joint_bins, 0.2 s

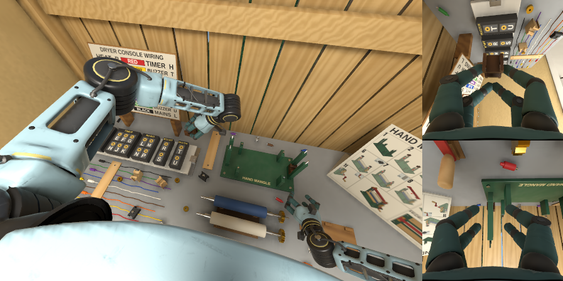R joints 29 68 -102 111 -43 -56 34, 360 -299 931, 79 -2 -62, 1 100 -1, 42, tips 18 -29 131, 19 29 131, -19 29 131, -19 -29 131. L joints 88 16 -115 83 72 -102 64, 486 192 1103, 6 67 -74, -100 10 0, 27, tips 19 22 130, 19 -21 131, -19 -5 131, -19 5 131. Torso joints 930. Base. Camera 120 16 1618, 53 13 -84, 24 -97 0

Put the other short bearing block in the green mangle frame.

129 131 128 133 129 128 126 96 128 128 128 128 128 128 128 128 128 128 128 128 137 122 120 149 108 145 103 28 128 128 128 128 128 128 128 128 128 128 128 128 124 128 128 128
